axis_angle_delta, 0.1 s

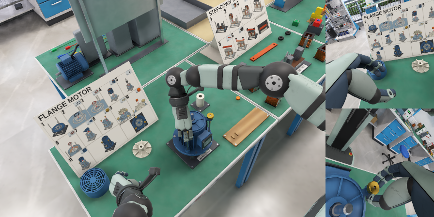R 533 -20 186, 1 0 -100, -83 56 -1, 24, tips 12 21 104, 20 59 105, 5 57 105, -8 33 55. L 503 227 228, 22 -46 -86, -90 -43 0, 38, tips 13 -14 104, 20 -65 106, 5 -65 106, -8 -34 56. Base. Camera 179 297 902, 53 -35 -77, -64 -76 -10

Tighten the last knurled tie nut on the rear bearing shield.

right position: -0.1 -0.1 0.0; rotation: -0.02 0.02 1.00 4.0; gripper: 2.1; thumb: 0.0 0.2 0.0; index: 0.0 0.1 0.0; middle: 0.0 -0.3 0.0; ring: 0.0 0.0 0.0
left position: 0.0 -0.1 0.0; rotation: 0.90 -0.13 -0.41 0.1; gripper: 3.8; thumb: 0.0 0.0 0.0; index: 0.0 0.0 0.0; middle: 0.0 0.0 0.0; ring: 0.0 0.0 0.0
base: 0.0 0.0 0.0
